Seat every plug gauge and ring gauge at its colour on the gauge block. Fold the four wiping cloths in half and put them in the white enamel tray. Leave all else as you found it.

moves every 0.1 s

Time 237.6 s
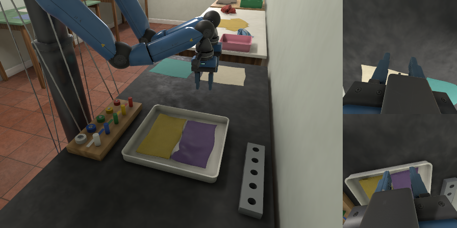C535 R540613461507600497595492471042e458572450 L553613505507600497405508529044e476582529

R532492527502499504500 L531492528502499504500
R528493524502499504500 L527493525502500504500
R521494519502500503500 L521494519501500503500
R514496513 L514495513501500502503
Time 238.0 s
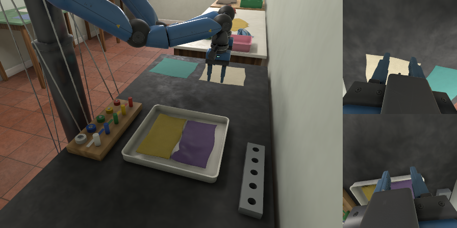C535 R552610472500600500596500472045e473554456 L565611516501600499404501528044e489574531

R507498507 L507497507
hold
R500499499500500500500
R500499499
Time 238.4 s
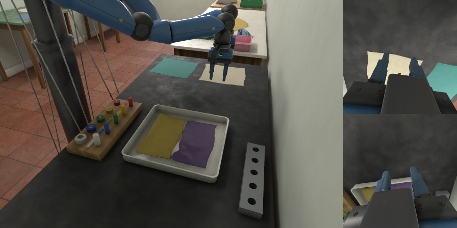C535 R554610474500600500596500472045e475550457 L567610518500600500404500529047e491573532

hold
hold
B500503500
B500509500
